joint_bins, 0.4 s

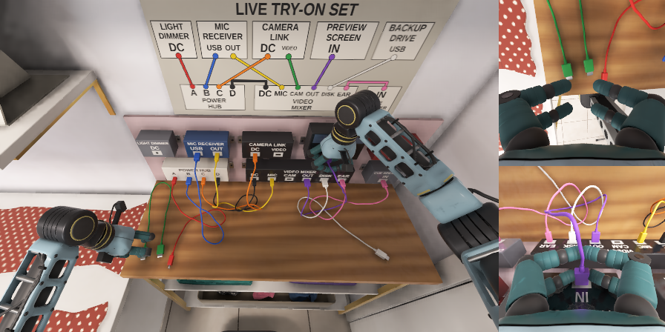R joints 53 36 -46 87 54 -101 -56, 548 -231 187, 11 0 -99, 0 100 0, 0, tips 19 -4 108, 19 6 109, -19 15 108, -19 -15 108. L joints -20 30 10 127 40 -96 101, 345 302 83, 17 -16 -97, -3 -99 16, 24, tips 19 21 110, 19 -20 109, -19 -20 109, -19 20 109. Torso joints 833. Base. Head 0 49. Camera 126 0 671, 66 0 -75, 0 -100 0

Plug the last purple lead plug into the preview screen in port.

122 134 130 143 130 125 134 0 128 128 128 128 128 128 128 128 128 128 128 128 126 128 129 130 128 128 128 56 128 128 128 128 128 128 128 128 128 128 128 128 128 128 128 128 128 128
